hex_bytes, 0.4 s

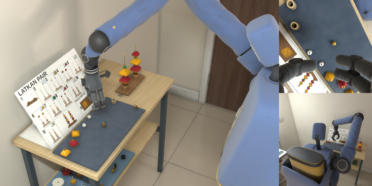R -197 1054 1315, 1 100 0, 46 0 -89, 35, tips 0 -29 159, 15 28 160, -15 28 160. Base. Camera 1945, 0 60 80, 100 -1 0

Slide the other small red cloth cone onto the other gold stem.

429A29A097E87F9578C5A800800800800800800800800800800800800
